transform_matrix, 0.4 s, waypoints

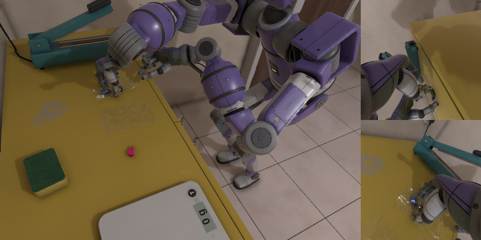R 699 -45 15, -1 -1 -100, 31 -95 1, 45, tips 16 17 124, 23 76 125, 6 77 126, -10 40 66. L 588 -48 43, 89 6 -44, -7 100 1, 5, tips 15 -32 124, 16 -61 125, 6 -44 74, -10 -40 66. Camera 781 569 488, -34 -61 -71, -90 43 7
right matrix: 0.950 0.312 -0.006 0.699 0.312 -0.950 -0.012 -0.045 -0.010 0.010 -1.000 0.015; gripper: 0.045; thumb: 0.016 0.017 0.124; index: 0.023 0.076 0.125; middle: 0.006 0.077 0.126; ring: -0.010 0.040 0.066
left matrix: -0.441 -0.067 0.895 0.588 -0.025 0.998 0.062 -0.048 -0.897 0.005 -0.442 0.043; gripper: 0.005; thumb: 0.015 -0.032 0.124; index: 0.016 -0.061 0.125; middle: 0.006 -0.044 0.074; ring: -0.010 -0.040 0.066

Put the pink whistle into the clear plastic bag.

right matrix: 0.950 0.312 -0.007 0.699 0.312 -0.950 -0.011 -0.045 -0.010 0.008 -1.000 0.014; thumb: 0.015 0.017 0.124; index: 0.024 0.077 0.125; middle: 0.006 0.077 0.125
left matrix: -0.464 -0.110 0.879 0.586 -0.049 0.994 0.099 -0.032 -0.884 0.003 -0.467 0.047; gripper: 0.017; thumb: 0.015 -0.024 0.124; index: 0.015 -0.070 0.125
